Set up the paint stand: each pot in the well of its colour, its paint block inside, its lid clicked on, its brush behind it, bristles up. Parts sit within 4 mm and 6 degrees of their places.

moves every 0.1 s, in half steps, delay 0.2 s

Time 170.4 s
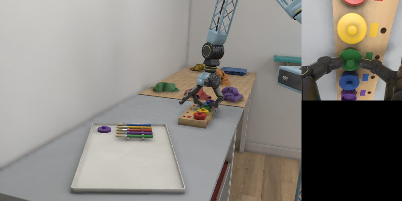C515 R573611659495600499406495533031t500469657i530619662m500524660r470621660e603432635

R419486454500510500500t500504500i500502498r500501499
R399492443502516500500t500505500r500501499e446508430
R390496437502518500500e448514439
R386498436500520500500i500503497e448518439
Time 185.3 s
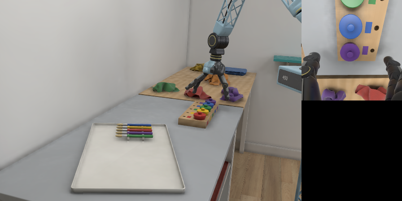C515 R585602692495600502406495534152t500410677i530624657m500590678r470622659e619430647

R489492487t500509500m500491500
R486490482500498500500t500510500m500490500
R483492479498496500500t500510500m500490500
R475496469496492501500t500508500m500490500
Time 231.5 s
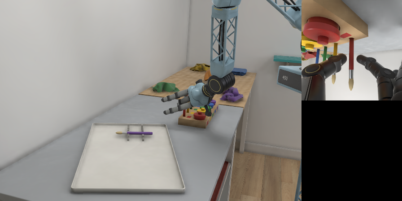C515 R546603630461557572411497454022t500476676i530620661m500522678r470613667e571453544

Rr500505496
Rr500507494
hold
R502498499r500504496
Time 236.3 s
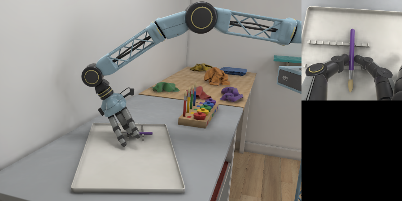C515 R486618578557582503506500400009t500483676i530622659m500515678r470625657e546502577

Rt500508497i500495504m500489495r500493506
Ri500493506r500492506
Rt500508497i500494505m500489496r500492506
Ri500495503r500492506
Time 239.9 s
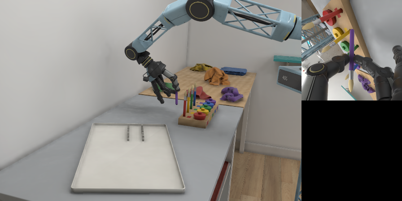C515 R535592667574566487459560569006t500484676i530600674m500513678r470594676e551489601

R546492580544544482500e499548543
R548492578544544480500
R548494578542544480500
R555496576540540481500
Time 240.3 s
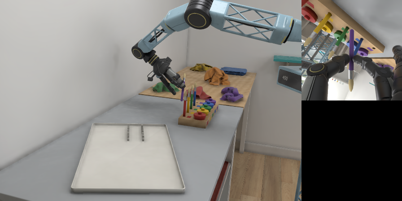C515 R544590684577562482493536593005t500484676i530600674m500513678r470594676e551498611

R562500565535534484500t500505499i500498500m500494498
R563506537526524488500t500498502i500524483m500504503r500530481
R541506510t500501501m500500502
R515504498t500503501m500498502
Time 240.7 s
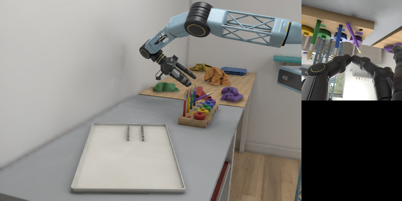C515 R556589699578557476525507597000t500488674i530599675m500507676r470594676e553506622

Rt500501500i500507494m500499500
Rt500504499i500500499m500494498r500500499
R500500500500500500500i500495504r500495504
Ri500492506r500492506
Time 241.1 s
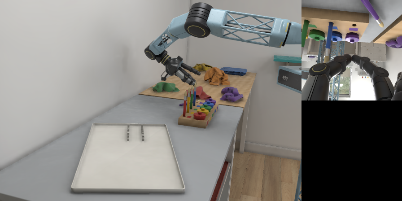C515 R561590701578557475530501596000t500488676i530624658m500509679r470624658e553506622

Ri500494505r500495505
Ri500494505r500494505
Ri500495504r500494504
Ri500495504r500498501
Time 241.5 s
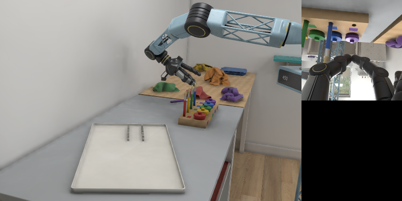C515 R561590701578557475530501595000t500488676i530617663m500508678r470617663e553506622

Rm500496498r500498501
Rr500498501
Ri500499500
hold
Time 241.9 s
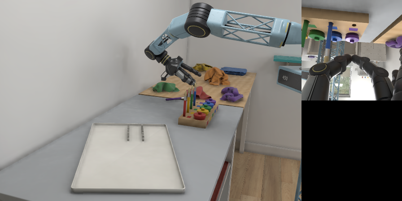C515 R561590701578557475530501595000t500488676i530612667m500508678r470613666e553506622

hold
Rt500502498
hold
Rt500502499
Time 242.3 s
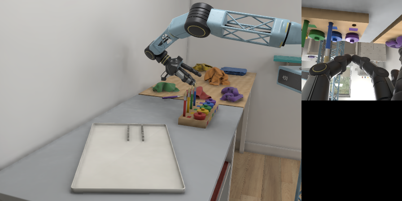C515 R561590701578557475530501595000t500489676i530610668m500508678r470610667e553506622

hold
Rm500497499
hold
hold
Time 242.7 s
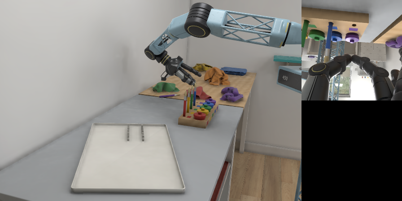C515 R561590701578557475530501595000t500488676i530611667m500508678r470610667e553506622

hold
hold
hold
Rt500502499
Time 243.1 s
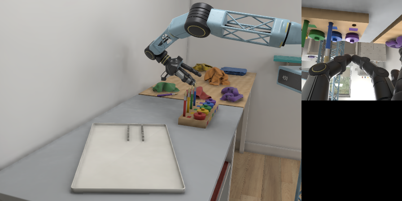C515 R561590701578557475530501595000t500488676i530611667m500508678r470610667e553506622

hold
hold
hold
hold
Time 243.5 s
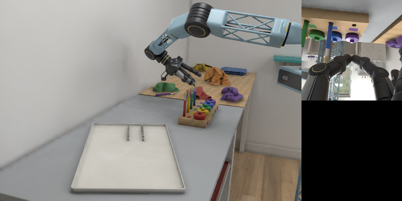C515 R561590701578557475530501595000t500488676i530611667m500508678r470610667e553506622

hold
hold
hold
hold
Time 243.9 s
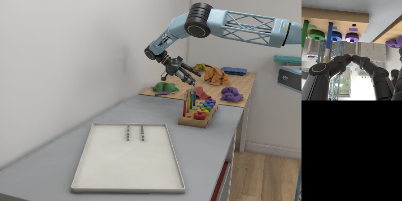C515 R561590701578557475530501595000t500488676i530611667m500508678r470610667e553506622

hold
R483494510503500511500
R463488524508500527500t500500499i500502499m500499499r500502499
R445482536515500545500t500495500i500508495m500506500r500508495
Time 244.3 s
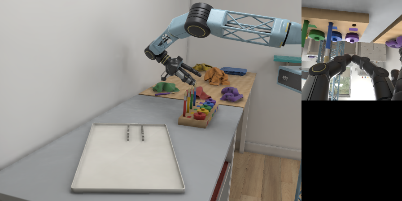C515 R561590701578557475530501595000t500488676i530611667m500508678r470610667e553506622

R438480540520500559500t500490500i500511492m500511500r500511492
R432478540522498568500i500511491m500511501r500511491
R431478542523498570500
R431482542523500572500m500503500e534392482
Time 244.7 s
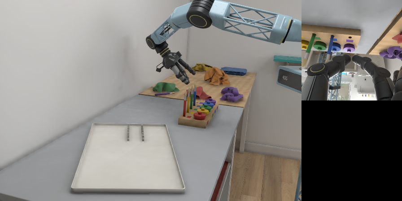C515 R550588707559578481529501596005t500484675i530618663m500513678r470618663e556493622

R436482541522500568500
R446484534518500552500
R458488526512500534500
R476496514508500518500t500501500m500499500
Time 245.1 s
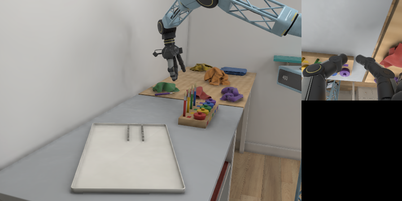C515 R535585716516599494528501596018t500478676i530625657m500520678r470625657e563472620

hold
R500498498
hold
hold
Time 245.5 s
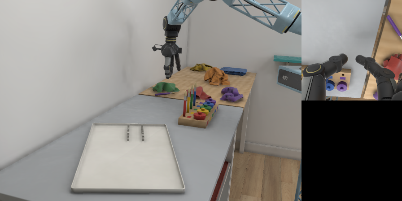C515 R529584720500600500528500596017t500478676i530625657m500519678r470625657e566467621

R499500498
R497500495 B500500499
B500500498
R499500498 B500500497
